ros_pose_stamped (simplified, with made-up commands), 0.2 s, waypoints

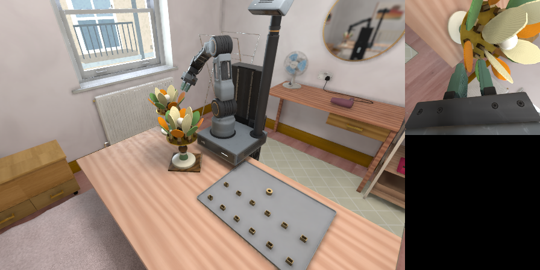R 36 -378 1103, 51 -16 -85, 81 -26 53, 22. Base. Camera 859 657 1573, -58 -61 -54, -72 70 -1
pose: {position: {x: 0.0361, y: -0.3775, z: 1.1031}, orientation: {x: 0.776, y: 0.567, z: 0.165, w: 0.223}}
gripper: {position: 0.0221}
base: {forward: 0.0000, left: 0.0000, turn_left: 0.000}

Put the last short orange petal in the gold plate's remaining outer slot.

pose: {position: {x: 0.0148, y: -0.3708, z: 1.1431}, orientation: {x: 0.779, y: 0.564, z: 0.163, w: 0.219}}
gripper: {position: 0.0621}
base: {forward: -0.0001, left: 0.0000, turn_left: -0.001}
